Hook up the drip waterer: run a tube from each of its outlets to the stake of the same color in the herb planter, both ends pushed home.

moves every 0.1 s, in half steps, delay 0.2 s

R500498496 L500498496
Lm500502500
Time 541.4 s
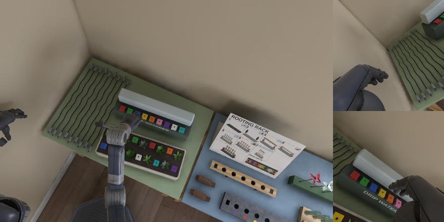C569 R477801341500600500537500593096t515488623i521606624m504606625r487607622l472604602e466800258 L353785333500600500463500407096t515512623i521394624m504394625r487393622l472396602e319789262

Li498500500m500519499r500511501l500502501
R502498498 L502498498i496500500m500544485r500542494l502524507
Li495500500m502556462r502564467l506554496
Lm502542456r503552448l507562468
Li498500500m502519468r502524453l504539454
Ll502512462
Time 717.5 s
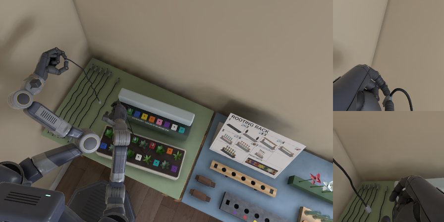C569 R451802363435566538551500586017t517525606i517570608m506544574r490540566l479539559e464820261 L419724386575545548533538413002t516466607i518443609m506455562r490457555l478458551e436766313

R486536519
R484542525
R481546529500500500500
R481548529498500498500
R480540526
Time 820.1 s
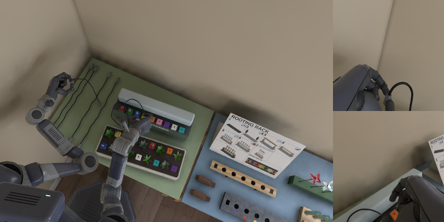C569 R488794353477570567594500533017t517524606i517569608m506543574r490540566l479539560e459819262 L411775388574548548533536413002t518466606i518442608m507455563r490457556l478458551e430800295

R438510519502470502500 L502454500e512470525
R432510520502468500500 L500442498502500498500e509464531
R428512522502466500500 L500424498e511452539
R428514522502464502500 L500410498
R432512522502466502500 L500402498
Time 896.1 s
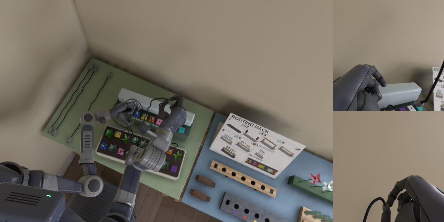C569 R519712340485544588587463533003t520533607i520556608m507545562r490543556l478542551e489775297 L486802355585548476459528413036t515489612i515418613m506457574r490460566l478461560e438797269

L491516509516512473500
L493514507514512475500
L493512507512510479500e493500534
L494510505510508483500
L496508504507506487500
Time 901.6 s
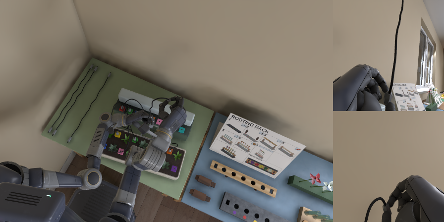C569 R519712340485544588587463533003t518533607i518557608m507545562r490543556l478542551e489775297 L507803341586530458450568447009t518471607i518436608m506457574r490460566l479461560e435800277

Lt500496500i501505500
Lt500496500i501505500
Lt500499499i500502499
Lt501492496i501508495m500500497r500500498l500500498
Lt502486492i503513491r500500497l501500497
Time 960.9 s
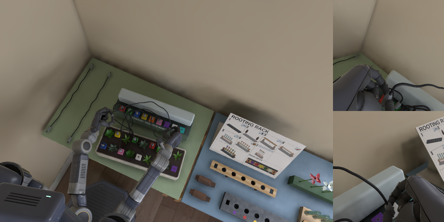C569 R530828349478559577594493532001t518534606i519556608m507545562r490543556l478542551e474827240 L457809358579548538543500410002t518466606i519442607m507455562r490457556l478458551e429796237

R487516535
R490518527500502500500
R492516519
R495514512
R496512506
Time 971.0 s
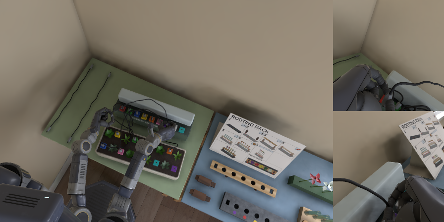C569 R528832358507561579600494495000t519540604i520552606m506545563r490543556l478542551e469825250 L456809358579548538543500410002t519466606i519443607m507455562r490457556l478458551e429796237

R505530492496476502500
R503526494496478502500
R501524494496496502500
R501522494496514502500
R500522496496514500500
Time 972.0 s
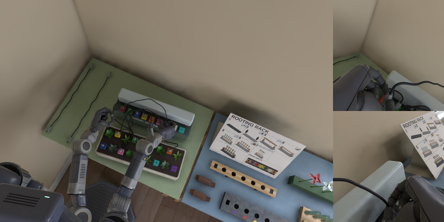C569 R528833359505562578600494499000t519540604i519552606m506545563r490543556l478542551e469825250 L456809358579548538543500410002t519466606i519443607m507455562r490457556l478458551e429796237

R503508494t502518488i504482487m500499503r500499502l500499501
R501502494t500503497i501498497m500498507r500497506l501499503
R501498490t499491503i498511501m500499506r500498509l501498507
R499496470t499490501i498513501m500500509r500499507
R496492448t498488502i497514501r500500504
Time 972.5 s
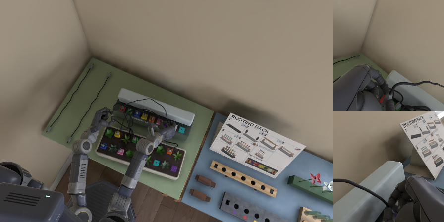C569 R528833359504563577600495498000t519539605i520553606m506543567r490541559l478540553e469825250 L457809358579548538543500410002t519466606i519443607m507455562r490457556l478458551e429796237

R495492461t499493501i499506501m500500502r500500502l500500502
R497496486t500499500i500501500m500500501l500500502
Ri500498500
hold
Rt500501500m500500501
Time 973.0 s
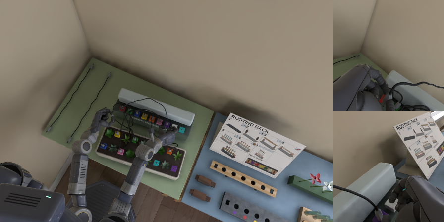C569 R528831351505563577600495498013t517527607i517566608m506544573r490541566l479539559e469827244 L457809357579548538543500410002t519466606i519443607m507455562r490457556l478458551e429796237

Lt500492496i500507497
R499494492t500499500i500501500 Lt501491495i501508496
R497486484t500499500
R496476474 Lt501490495i502509495
R495466465
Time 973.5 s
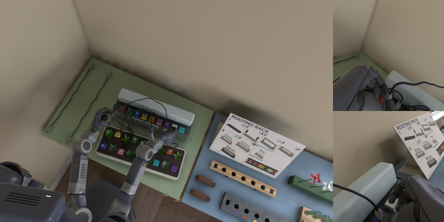C569 R528831351505563577600495498010t518529606i517565608m506543574r490541566l479539560e469827243 L457809358579548538543500410002t518465606i518442607m507455562r490457556l478458551e429796237

R496454453 L506500495500502500500
R495444443 L519498490500508500500
R505438436500498500500 L536498483500514500500
R526434432500496500500 L550498478500518500500
R546436434500492500500 L563498469500522502500
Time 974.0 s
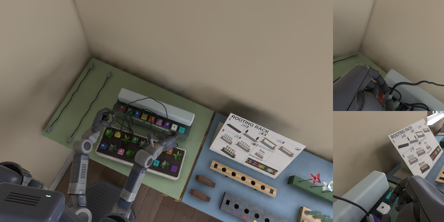C569 R528821340505563577600495498012t518528606i518566608m506543574r490541566l479539560e469828238 L459809357580548536541500409002t519465606i519442607m507455562r490457556l478458551e429796237

R563440439498488502500 L574498462502526502500
R575444442498488502500 L582498455502530502500
R579448443498486500500e530482571 L585498447502534504500
R579454441498486500500e546476574 L584496439502536504500
R579458441498486500500 L582496435502536504500
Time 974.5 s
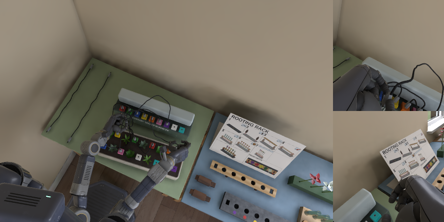C569 R541804323498564577600496506012t518528606i518566608m506543574r490541566l479539560e473827243 L478809348585549518520501402002t519465606i519442607m507455562r490457556l478458551e427798236

R582462439498486500500 L578496428504536504500i501510495e498502498
R584466439498486500500 L573498424503536506500
R584472437498486500500 L569498422503536506500
R584480435498486500500 L565498419506536504500
R586488435498486502500 L559504417506536504500
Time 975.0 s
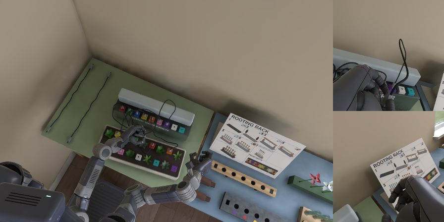C569 R564794307487565575598497519012t518528606i518566608m506543574r490541566l479539560e491818261 L500809328584554490486504401002t519465606i518443607m507455562r490457556l478458551e426799236

R586496435498486502500 L556512414505534506500
R584502437498486500500 L550528428506526504500
R580506439498486500500 L544552454504514502500e494508503
R573508444498488500500 L536562475
R562510453498490500500 L527560484
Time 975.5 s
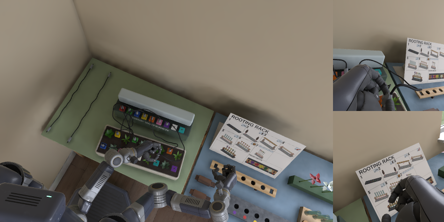C569 R588792289476566571594499533012t518528606i518566608m506543574r490541566l479539560e516805259 L517812306574560468456507410002t519465606i518443608m507455562r490457556l478458551e423801236

R552512460498492500500 L521552488
R543508468500494500500 L517540491
R528504476500496500500 L511526493
L502510496
R498500498
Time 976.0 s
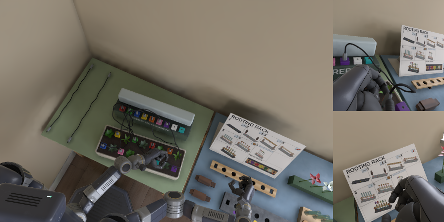C569 R605795277468566568590500543012t518528606i518566608m506543574r490541566l479539560e531794249 L526828301573560467454507411002t519465606i518443608m507455562r490457556l478458551e422804238

hold
hold
hold
L511498493
L525500486500502500500
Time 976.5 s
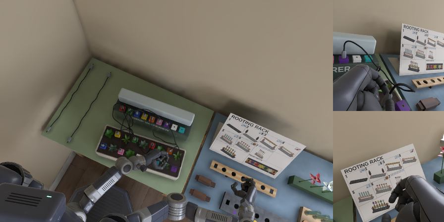C569 R606795276468567567590500544012t518528606i518566608m506543574r490541566l479539560e532793248 L526829301573560468455507411002t519465606i518443608m507455562r490457556l478458551e422805238

L536500483
L540502481
L536506483
L527512484
L519514490
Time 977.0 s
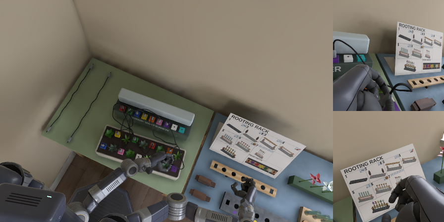C569 R607795276468567567590500543012t518528606i518566608m506543574r490541566l479539560e532793248 L534830297573560467454507412002t519465606i518443608m507455562r490457556l478458551e426801239

L513514491
L504512496
L498512498
L496510500
L496506500t500490496i502510494
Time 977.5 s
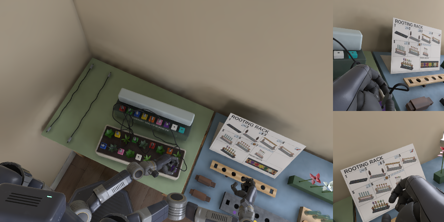C569 R606795276468567567590500543012t518528606i518566608m506543574r490541566l479539560e532793248 L540834295573560467454507412002t519465606i518443608m507455562r490457556l478458551e428800241

Lt499489495i502511494
Lt500487494i503513492
Lt500485492i503515491
Lt501483491i504516489
Lt501480488i504519487
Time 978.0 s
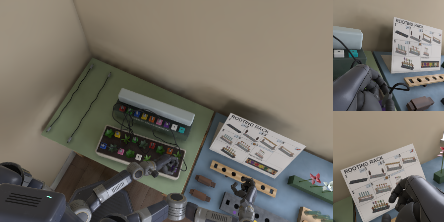C569 R606795276468567567590500544012t518528606i518566608m506543574r490541566l479539560e532793248 L540835295573560467454507412001t519465606i518443607m507455562r490457556l478458551e428800241

L496506500t501479488i504520486
L494510499500500502500
L496510502499494508500
L496510502497492512500
L494510501496498498500
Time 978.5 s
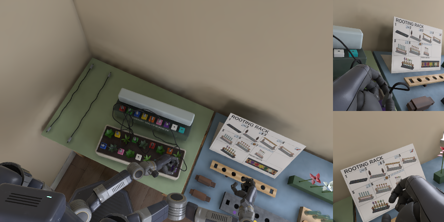C569 R606795276468567567590500544012t518528606i518566608m506543574r490541566l479539560e532793248 L540835295573560467454507411001t519464606i519443607m507455562r490457556l478458551e428800241

L490512501497508484500
L490510499504514494500e475546532
L494510496511512511500e501508514
L496508496508502501500e494510505
L492508497499494484500e473530508
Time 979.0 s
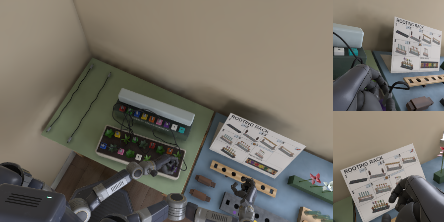C569 R606795276468567567590500544012t518528606i518566608m506543574r490541566l479539560e532793248 L539836295573559465453507412001t520464606i519442608m507455562r490457556l478458551e426803244

L492508499495494492500e490510499
R496496500 L494508501495498508500e519476490
L496508500497500512500e521476492
Le508490499
hold
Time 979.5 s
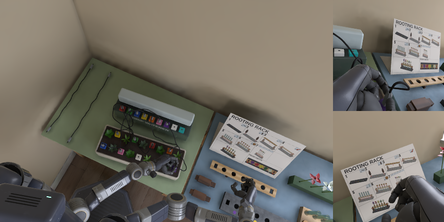C569 R606795276468567567590500543012t518528606i518566608m506543574r490541566l479539560e532793248 L539836295575558467454509412001t520464606i519442608m507455562r490457556l478458551e426803243

hold
L494508497499494508500
L494510497497490514500
L492512499496498500500
L490512499495510484500
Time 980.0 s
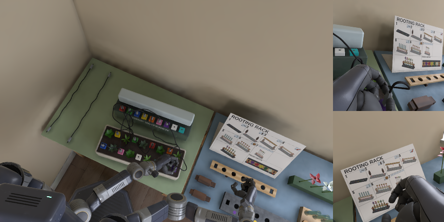C569 R606795276468567567590500544012t518528606i518566608m506543574r490541566l479539560e532793248 L540836295573561468456506411001t520464606i519442608m507455562r490457556l478458551e428800241

L490512499504514494500
L494510497513514511500
L496510498508504501500
L492512499499494484500
L490510499495492494500
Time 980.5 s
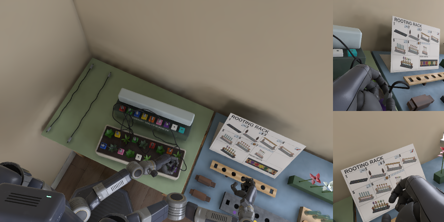C569 R606795276468567567590500544012t518528606i518566608m506543574r490541566l479539560e532793248 L539836295571562466450509414000t520464606i519442608m507455562r490457556l478458551e426804244

L494510499495498510500t498481488i504521485
L496510498497500512500
hold
hold
hold
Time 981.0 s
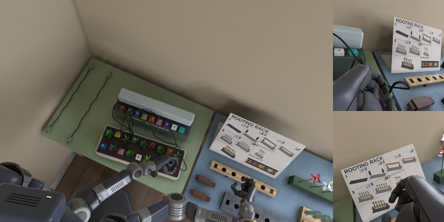C569 R606795276468567567590500543012t518528606i518566608m506543574r490541566l479539560e532793248 L539836295573559467454508412000t520464606i519442608m507455562r490457556l478458551e427802243

Lt499490495i502512493
L492506497t500500499i500501500
L492504497t500502500i500499500
L494500497t500503500i500497500
L496490500t500503502i500497500e508490495
L498478500t500502501e511484493
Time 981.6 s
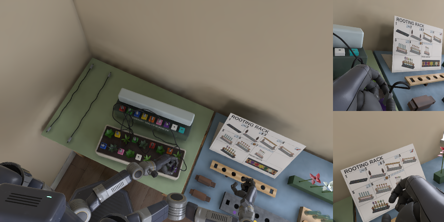C569 R606795276468567567590500544012t518528606i518566608m506543574r490541566l479539560e532793248 L539836295573560467454507412003t520466606i519441608m507455562r490457556l478458551e427802242

L500470500t500501500i500498500m500500501e510484495
L500472502t499500499m500501505r500500503l500500503e510486497
L500484502t498500500i499499500m500501506r500502506l501502505e508490499
Lm500500506r500504505l501503506e506494501
Lt498501500m500500506r500502505l500502503
